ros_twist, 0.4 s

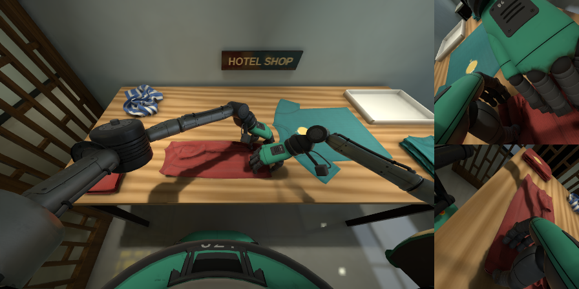R 369 -177 819, -1 4 -100, -1 100 4, 46, tips 15 16 124, 21 77 125, 4 77 125, -13 78 121, -28 80 109. L 478 -177 821, 1 -4 -100, -1 100 -4, 46, tips 15 -16 124, 21 -77 125, 4 -78 125, -12 -78 122, -28 -80 109. Base. Head 0 48. Camera 117 0 1323, 60 0 -80, 0 -100 0

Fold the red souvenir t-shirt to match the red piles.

right_twist: {linear: {x: 0.000, y: 0.000, z: -0.010}, angular: {x: 0.00, y: 0.00, z: 0.00}}
right_gripper: {position: 0.045}
right_thumb: {thumb_x: 0.000, thumb_y: 0.004, thumb_z: 0.000}
right_index: {index_x: 0.000, index_y: -0.004, index_z: 0.000}
right_middle: {middle_x: 0.000, middle_y: -0.003, middle_z: 0.000}
right_ring: {ring_x: 0.000, ring_y: -0.005, ring_z: 0.000}
right_little: {little_x: 0.000, little_y: -0.004, little_z: 0.000}
left_twist: {linear: {x: 0.000, y: -0.001, z: -0.006}, angular: {x: 0.00, y: 0.00, z: 0.00}}
left_gripper: {position: 0.044}
left_thumb: {thumb_x: 0.000, thumb_y: -0.003, thumb_z: 0.002}
left_index: {index_x: 0.000, index_y: 0.005, index_z: 0.000}
left_middle: {middle_x: 0.000, middle_y: 0.005, middle_z: 0.000}
left_ring: {ring_x: 0.000, ring_y: 0.005, ring_z: 0.000}
left_little: {little_x: 0.000, little_y: 0.000, little_z: 0.000}
cmd_vel: {linear: {x: 0.000, y: 0.000}, angular: {z: 0.000}}
head: {pan: 0.00, tilt: 0.00}
